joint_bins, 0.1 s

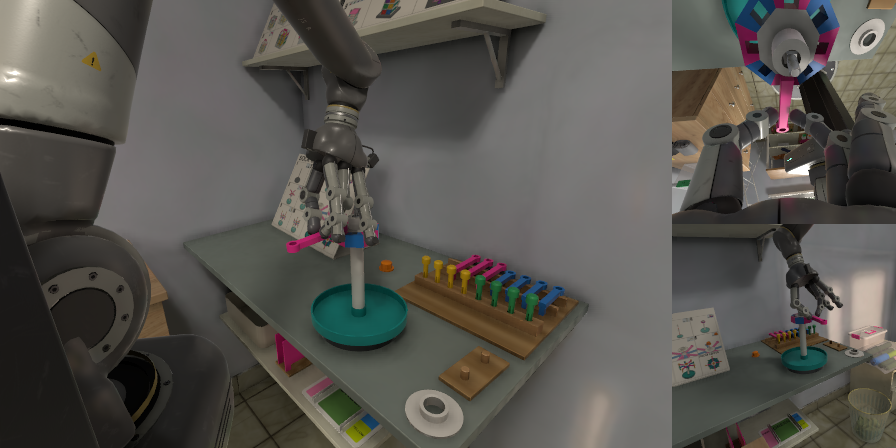R joints 33 18 -3 104 -24 95 85, 404 -225 244, -26 26 -93, -87 -49 11, 14, tips 0 -20 175, 30 104 173, 0 18 178, -30 98 176. Torso joints 696. Base. Camera -177 -198 444, 94 -9 -33, -11 -99 -4

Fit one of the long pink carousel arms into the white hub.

129 125 127 125 125 133 122 26 128 128 128 128 134 124 128 128 128 128 135 124 128 128 128 128
